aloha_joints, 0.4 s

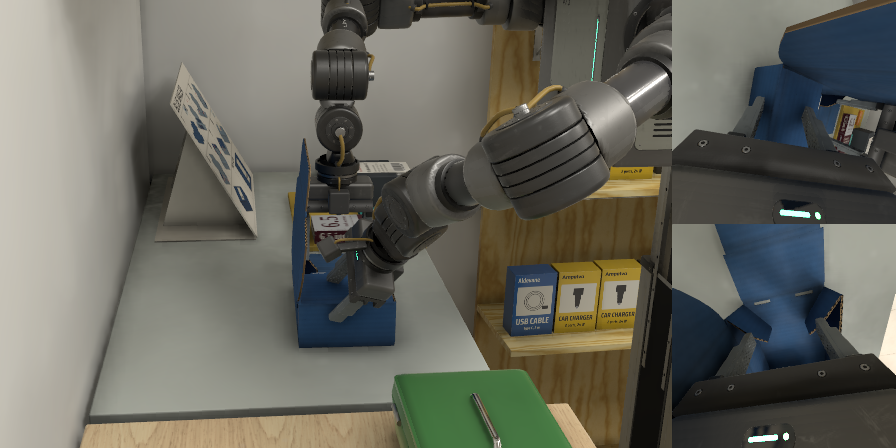R joints 91 3 -111 90 -69 0 88, 491 -31 957, 1 0 -100, -100 1 -1, 85. L joints 78 46 -112 116 -19 -23 -35, 506 147 958, 39 -55 -74, -2 -80 59, 54. Torso joints 847. Camera 644 1407 1515, -10 -94 -33, -99 10 1
[1.362, 0.810, -1.954, 2.026, -0.339, -0.400, -0.603, 0.49, 1.581, 0.045, -1.937, 1.576, -1.202, -0.001, 1.539, 0.77, 0.847]

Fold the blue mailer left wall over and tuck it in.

[1.476, 0.596, -2.002, 2.024, -0.686, -0.584, -0.341, 0.47, 1.570, 0.054, -1.949, 1.583, -1.195, -0.022, 1.536, 0.60, 0.846]
